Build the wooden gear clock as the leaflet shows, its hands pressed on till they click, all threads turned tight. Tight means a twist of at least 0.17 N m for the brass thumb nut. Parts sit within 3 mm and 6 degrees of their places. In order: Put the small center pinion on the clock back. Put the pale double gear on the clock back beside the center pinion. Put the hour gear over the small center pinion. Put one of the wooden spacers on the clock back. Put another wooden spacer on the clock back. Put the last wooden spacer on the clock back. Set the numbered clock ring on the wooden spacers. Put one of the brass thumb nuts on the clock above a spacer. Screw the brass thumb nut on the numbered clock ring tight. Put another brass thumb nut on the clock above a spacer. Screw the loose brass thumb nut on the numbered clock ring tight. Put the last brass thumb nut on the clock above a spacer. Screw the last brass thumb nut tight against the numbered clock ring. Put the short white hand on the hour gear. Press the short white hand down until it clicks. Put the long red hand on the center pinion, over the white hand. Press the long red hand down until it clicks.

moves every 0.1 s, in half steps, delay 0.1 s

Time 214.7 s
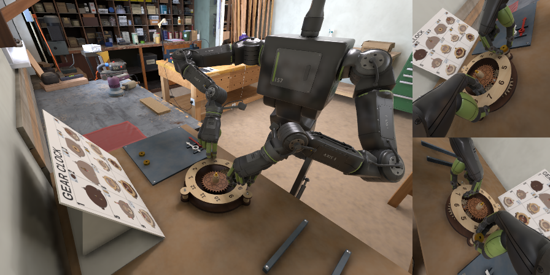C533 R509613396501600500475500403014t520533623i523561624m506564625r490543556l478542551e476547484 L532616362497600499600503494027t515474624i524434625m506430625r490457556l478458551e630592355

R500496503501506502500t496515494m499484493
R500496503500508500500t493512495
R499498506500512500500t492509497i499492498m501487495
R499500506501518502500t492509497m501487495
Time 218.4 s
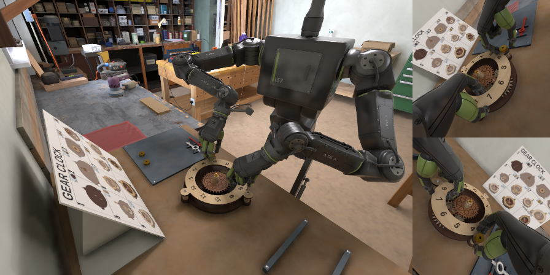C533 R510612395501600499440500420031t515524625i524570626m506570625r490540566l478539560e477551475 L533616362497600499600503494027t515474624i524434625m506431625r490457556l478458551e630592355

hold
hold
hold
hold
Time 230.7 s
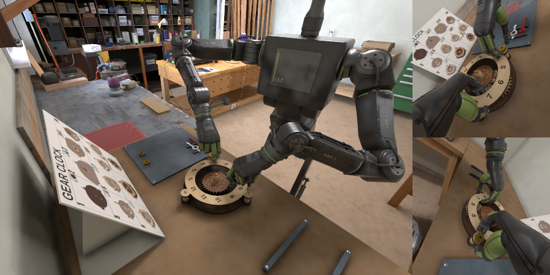C533 R508613395501600500533500406032t515523624i523570625m507570625r490540566l478539560e475533482 L533616362497600499600502494026t515474624i524434625m506431625r490457556l478458551e630592355

hold
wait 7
R500498500
R499498498t500504500i500495500m500495500e501494492
hold
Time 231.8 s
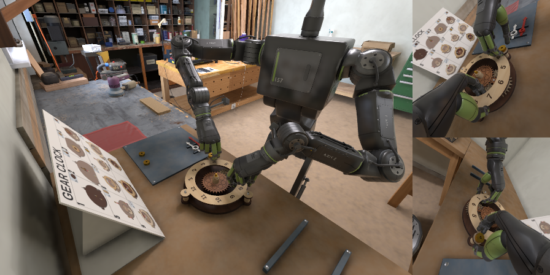C533 R508613395501600500533500406031t515523624i523570625m507570625r490540566l478539560e475532482 L533616362497600499600502494026t515474624i524434625m506431625r490457556l478458551e630592355

Rt500504500i500495500m500495500 Lt504483496
Rt500503500i500495500m500495500
Rt500503500i500495500m499500500
Rt500503501i500500499
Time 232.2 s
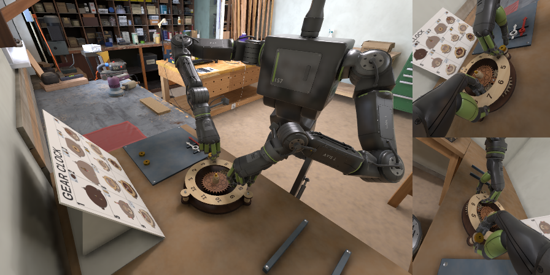C533 R508613395501600500533500406021t515528624i524564626m507565626r490540566l478539560e475532481 L533616362497600499600502494027t515474625i524434625m506431625r490457556l478458551e630592355

Rt500499500i500498499m500498499
Rt501508498i499494499m500493498r500500499l501500499
Rt502517494i499489497m500489496r500500497l501500497
Rt502522492i498487496m499487495
R501498502r500500497l501500497
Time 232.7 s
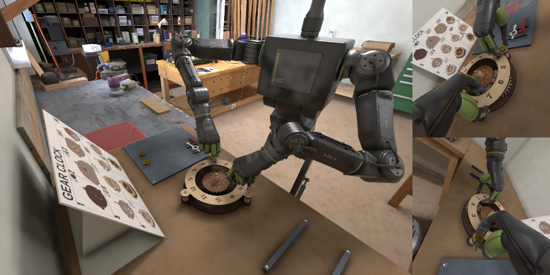C533 R508613395501600500533500406017t516531624i524562625m506564625r490540564l479539558e475532481 L533616362497600499600502494027t515474625i524434625m506431625r490457556l478458551e630592355

R501498502498504501500t500514496i498492498m500491497r500500497
R501496502498508501500t500513496r500500497l500500498
Rr500500497l500500498
Rt501515495i499491497m499490496r500500497l500500498
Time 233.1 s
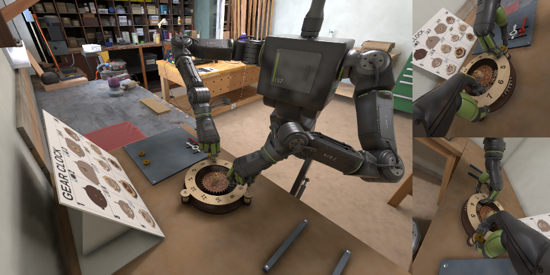C533 R508613395500600500530499404017t515531624i524561626m507564626r490540560l479540554e475532482 L533616362497600499600502494026t516474625i524434625m506431625r490457556l478458551e630592355

R503498500t501516495r500501497l500501498
Rl500501498
R503498500500502500500i498492497
R503498500500508500500t501513496i498493498r500501499l500501499
R501498502500514500500
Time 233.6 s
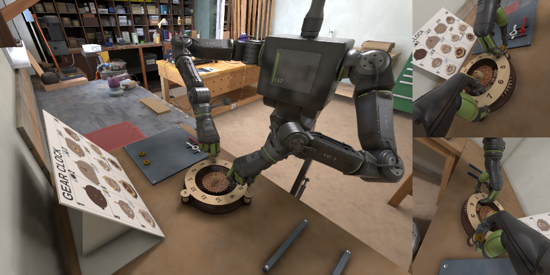C533 R508613395501600499528499404016t515531624i524560625m506564626r490541557l479541552e475533482 L532616362498600499600502494027t516474625i524434625m506431625r490457556l478458551e630592355

R502498503503518500500
R502498503501520502500r499501499l500501499
R501498502500520500500t503516495i498492497m500489495
R501498502500520500500t504518494i498492497m500487495r499501499
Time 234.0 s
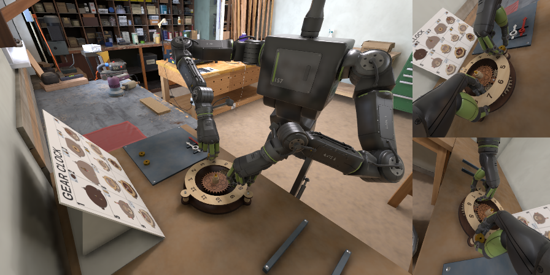C533 R508613395500600500516500401016t514531624i524560625m506564626r490542556l478542551e475535483 L532616362497600499600503494026t516474625i524434625m506431625r490457556l478458551e630592355

R501498502500518500500t504520493i498491496m500486494
R501498502500518500500r500501500
R501498502501520502500i499492497
R500498503501520502500t505520493
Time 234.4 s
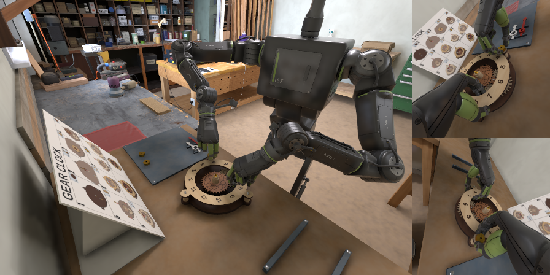C533 R508613395501600500503500400015t513531623i523559624m507565626r490543556l478542551e475538484 L532616362497600499600503494026t516474625i524434625m506431625r490457556l478458551e630592355

R500498503500514500500
R500498503500510500500
R501498502500508500500
R501498502501506502500t507520493m498484493e500494493
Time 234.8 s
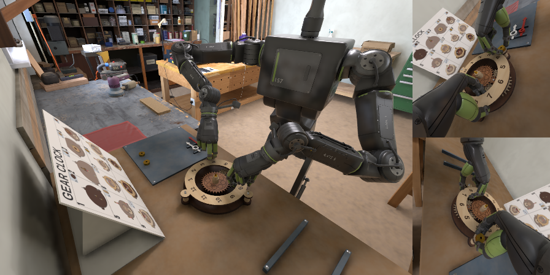C533 R508613395501600500493500400015t512532623i524559624m507566626r490543556l478542551e475540484 L532616362497600499600503494026t516474625i524434625m506431625r490457556l478458551e630592355

R501498502501506502500
R501498502500508500500
R501498502500508500500
R500498503500508500500t506521493i498492497m500483493
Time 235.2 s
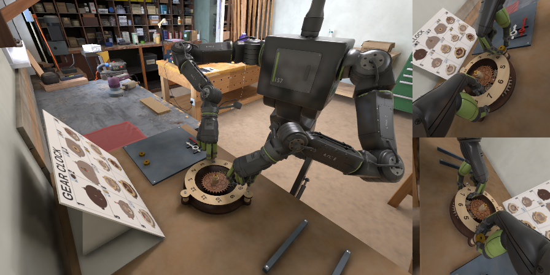C533 R508613395501600499489499401013t517533623i524558624m505565626r490543556l478542551e475540483 L532616362497600499600503494026t516474625i524434625m506431625r490457556l478458551e630592355

R500498503501506502500t501518494m500482493
R500498503501506502500
R500498503500506500500
R500498503500508500500
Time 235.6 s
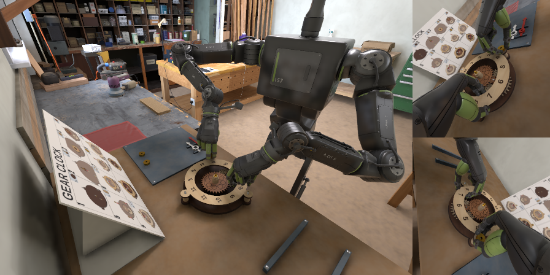C533 R508613395500600500485500401012t518534623i524557624m506565626r490543556l478542551e475540482 L532616362497600500600503494026t516473625i524433625m506431625r490457556l478458551e630592355

R500498503502512499500
R500498503503518500500
R500498503501520502500t500518493i498493498m499481491
R500498503500518500500
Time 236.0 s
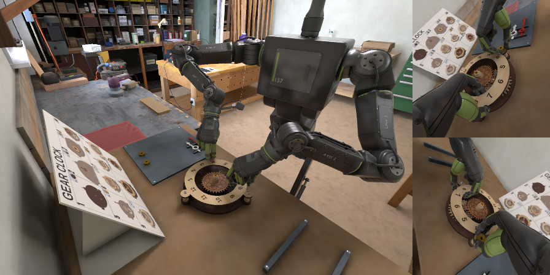C533 R508613395501600500475500403011t518535623i524556624m506566626r490543556l478542551e476542481 L532616362497600500600503494026t517473625i525433625m506431625r490457556l478458551e629592356

R500498503500514500500t497514495i499496499m500480491 Lt501484496
R498498504501510502500
R499498506501508502500
R499498506500508500500t495514495
